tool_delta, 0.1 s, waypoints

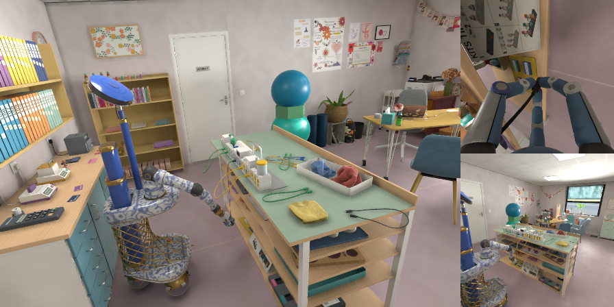R -96 1334 1783, 50 83 25, -85 42 31, 9, tips 0 -12 145, 11 6 145, -11 7 145. Base. Camera 1660, -3 36 93, 100 8 0

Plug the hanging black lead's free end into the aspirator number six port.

R500500499499500500510t500524485i471484478m529482476 B500500500
